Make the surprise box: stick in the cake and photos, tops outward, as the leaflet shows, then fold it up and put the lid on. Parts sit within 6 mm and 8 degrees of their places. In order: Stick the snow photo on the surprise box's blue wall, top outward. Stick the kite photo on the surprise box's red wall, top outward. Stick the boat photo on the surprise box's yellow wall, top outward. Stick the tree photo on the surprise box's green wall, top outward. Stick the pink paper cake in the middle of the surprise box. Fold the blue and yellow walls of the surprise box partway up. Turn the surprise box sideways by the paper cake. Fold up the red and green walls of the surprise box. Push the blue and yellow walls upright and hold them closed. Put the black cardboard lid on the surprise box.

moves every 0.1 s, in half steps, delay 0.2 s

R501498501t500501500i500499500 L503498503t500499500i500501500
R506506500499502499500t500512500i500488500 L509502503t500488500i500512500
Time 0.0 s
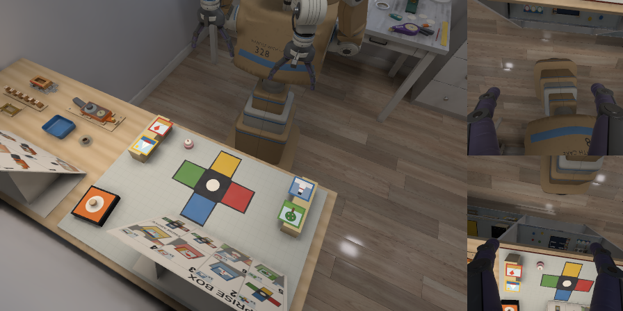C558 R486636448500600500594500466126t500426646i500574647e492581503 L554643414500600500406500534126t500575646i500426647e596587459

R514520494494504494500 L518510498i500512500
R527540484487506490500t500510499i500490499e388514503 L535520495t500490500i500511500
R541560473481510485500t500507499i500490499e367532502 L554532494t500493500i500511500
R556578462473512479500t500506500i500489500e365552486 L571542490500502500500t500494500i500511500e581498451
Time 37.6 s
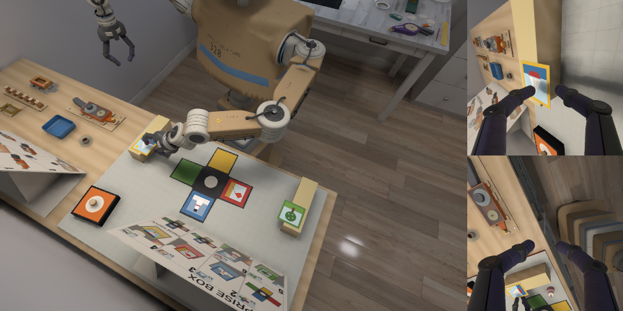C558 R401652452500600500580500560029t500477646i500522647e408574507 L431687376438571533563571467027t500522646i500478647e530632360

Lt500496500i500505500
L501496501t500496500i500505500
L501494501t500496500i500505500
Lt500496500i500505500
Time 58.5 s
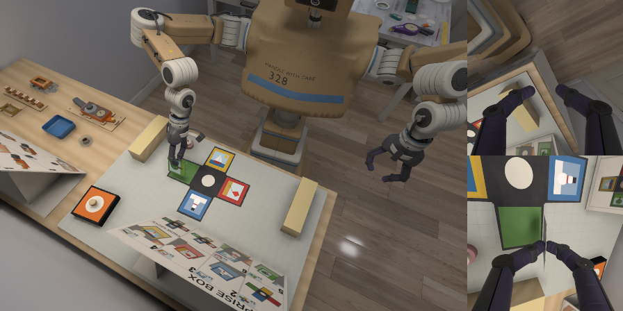C558 R458680356484593466462462416000t500493645i500506646e442604424 L608652331500600500564500423028t500523646i500478647e652575364

hold
hold
R504498501
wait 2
R501496501
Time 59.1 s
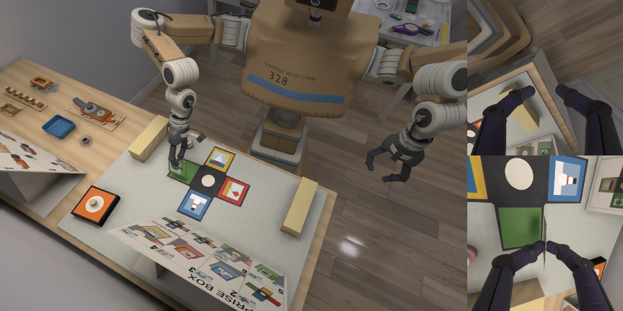C558 R458681356484593466462462415000t500493645i500506646e442604424 L608652331500600500564500423028t500523646i500478647e652575364

hold
R503504503
R503518506
R504532507
R504540510
R506536511
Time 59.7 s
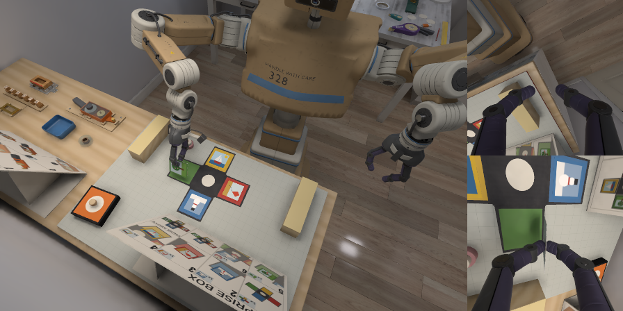C558 R459683357484593466462462416000t500493645i500506646e441606423 L608652331500600500564500423028t500523646i500478647e652575364

R506526514501498499500
R507518515503498497500
R507516515506500497500t500505498
R506514517507500496500
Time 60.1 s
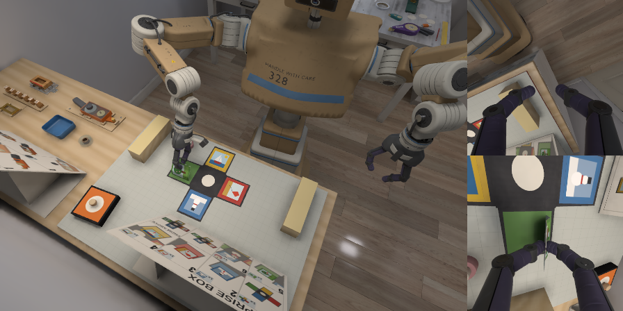C558 R460690359485593466463463415000t500493645i500506646e440610423 L608652331500600500564500423028t500523646i500478647e652575364

R506516517508500497500
R506518517510500496500i500490495
R507518513514500494500i500491496
R504516510518500493500t500503499i500495498
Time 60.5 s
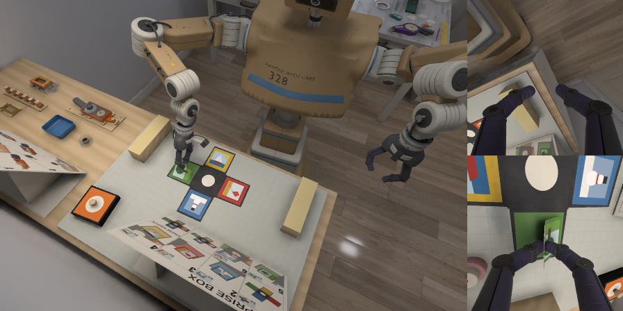C558 R461694362487595471462469413000t500492646i500505646e440611423 L608652331500600500564500423028t500523646i500478647e652575364

R503512506522500491500t500501500i500500501
R503510503525500488500t500498500i500502500
R500508500528500488500t500496500i500504500e533496460
R500506500528500488500t500493499i500509500e539492457
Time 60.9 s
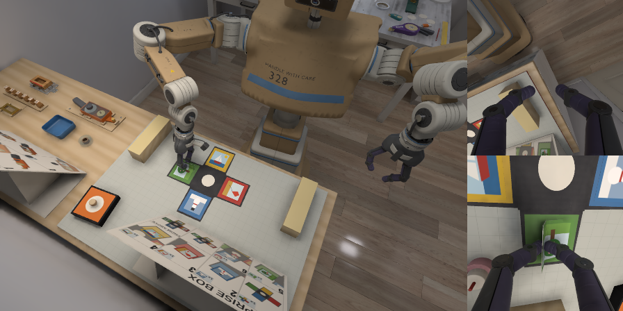C558 R462698364493599485460483410000t500491646i500506647e443612418 L608652331500600500564500423028t500523646i500478647e652575364

R501504501524500490500t500493500i500511501
R503504506515500493500t500491500i500513501e528498471
R502502507508500497500t500492500i500513502
R502500510504500499500t500489500i500517503
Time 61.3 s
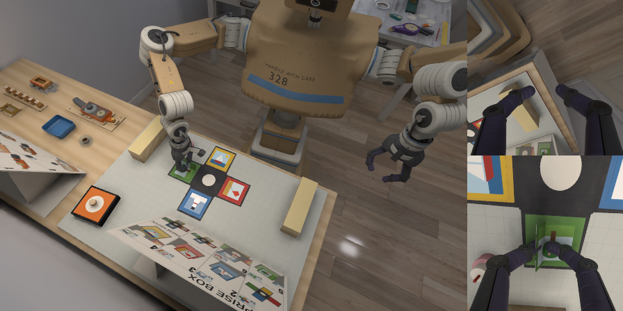C558 R462699364501600502460502409006t500486646i500509645e449611412 L608652330500600500564500423028t500523646i500478647e652575364

R503500511t500491500i500519505
R503500511t500490500i500522505
R503502511t500491500i500522505
R503502511t500490500i500523504
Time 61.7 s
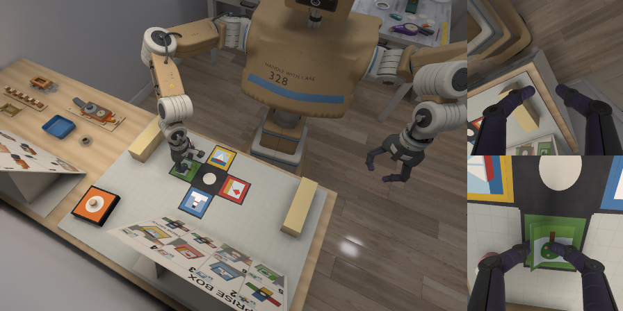C558 R463699365503600506460506409022t500477645i500516643e450610411 L608652331500600500564500423028t500523646i500478647e652575364

R502502510t500495500i500512502
R502504507i500505501
R502504507t500504500i500496500
R503502508t500501501i500504502
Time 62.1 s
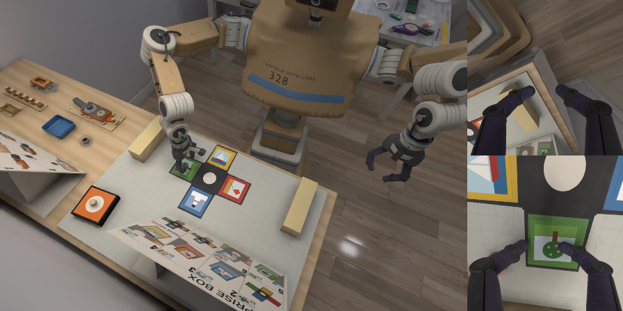C558 R463699366503600506460506409044t500467646i500528645e449610412 L608652331500600500564500423028t500523646i500478647e652575364

R503502511i500505502
R503494511503500500500t500499500i500505502
R502480507504500499500i500504502e511484494
R501476499501500499500t500505500i500496501e514478494
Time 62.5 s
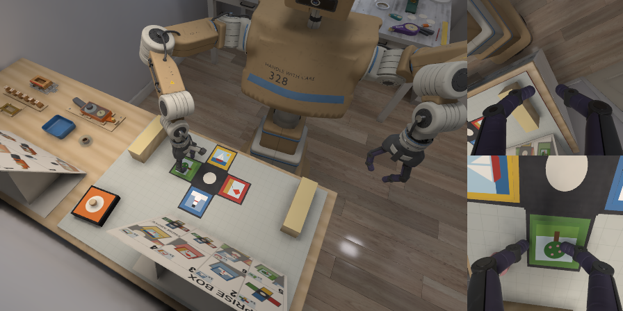C558 R464699367503600505460506409046t500468646i500531646e449610412 L608652330500600500564500423028t500523646i500478647e652575364

R505482489496500501500i500495500e510486496
R507494484490500504500t500505500i500494499
R507500482489500506500t500505500i500493499
R505510486490500504500t500502499i500496499
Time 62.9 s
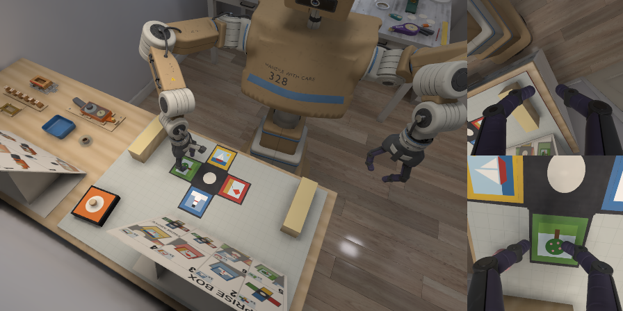C558 R464696366503600505460505409040t500473646i500529647e450607412 L608652331500600500564500423028t500523646i500478647e652575364

R506522494t500505499i500492498
R501522501t500502500i500498500
Rt500504499i500494499
R497498503t500499501i500501501
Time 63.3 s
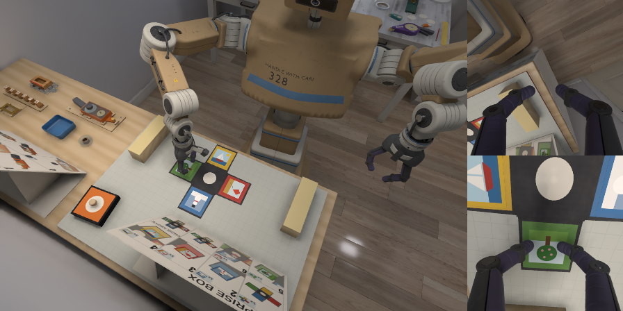C558 R465699363500600500459500409028t500477645i500522646e450609411 L608652331500600500564500423028t500523646i500478647e652575364

R493488502i500502501
R480484500t500498501
R463488498
R460500498
